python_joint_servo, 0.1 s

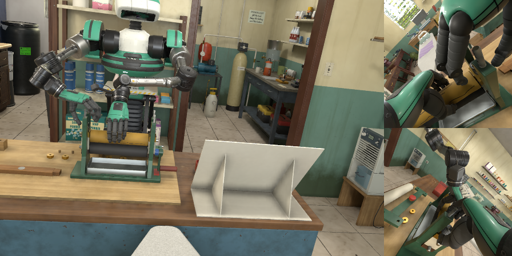R joints 62 32 -52 56 113 -79 -79, 560 -127 222, 1 33 -94, 0 94 33, 52, tips 15 13 124, 21 80 125, 4 80 125, -13 81 122, -28 82 109. L joints 68 12 -78 74 34 -73 65, 578 -30 167, 0 0 -100, -100 0 0, 42, tips 15 -18 124, 21 -74 125, 4 -75 125, -13 -75 121, -28 -73 109. Torso joints 427. Base. Camera 1789 88 630, -94 14 -31, 11 99 12
right.servo_j([1.087, 0.552, -0.914, 0.979, 1.973, -1.376, -1.373])
right.gripper.move(0.052)
right.move_thumb(0.015, 0.013, 0.124)
right.move_index(0.021, 0.080, 0.125)
right.move_middle(0.004, 0.080, 0.125)
right.move_ring(-0.013, 0.081, 0.122)
right.move_little(-0.028, 0.082, 0.109)
left.servo_j([1.187, 0.213, -1.357, 1.299, 0.595, -1.271, 1.129])
left.gripper.move(0.042)
left.move_thumb(0.015, -0.018, 0.124)
left.move_index(0.021, -0.074, 0.125)
left.move_middle(0.004, -0.075, 0.125)
left.move_ring(-0.013, -0.075, 0.121)
left.move_little(-0.028, -0.073, 0.109)
torso.move(0.427)
base.move(0.000, 0.000, 0.000)

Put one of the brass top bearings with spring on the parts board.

right.servo_j([1.100, 0.534, -0.916, 0.949, 1.972, -1.390, -1.386])
right.move_thumb(0.015, 0.014, 0.124)
left.servo_j([1.169, 0.256, -1.322, 1.344, 0.614, -1.237, 1.143])
left.gripper.move(0.027)
left.move_thumb(0.017, -0.052, 0.114)
left.move_index(0.021, -0.057, 0.121)
left.move_middle(0.004, -0.066, 0.123)
left.move_ring(-0.012, -0.072, 0.121)
left.move_little(-0.028, -0.072, 0.109)
